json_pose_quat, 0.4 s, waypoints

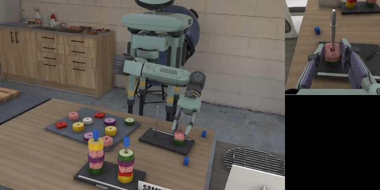R 803 322 67, 82 -8 -57, -10 -100 1, 36. Base. Camera 1672 429 526, -89 -28 -35, -31 95 5
{"arm": {"position": [0.803, 0.322, 0.067], "rotation": [0.025, 0.885, -0.042, 0.462], "gripper": 0.036}, "base": [0.000, 0.000, 0.000]}

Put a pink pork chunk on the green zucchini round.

{"arm": {"position": [0.802, 0.322, 0.061], "gripper": 0.032}}
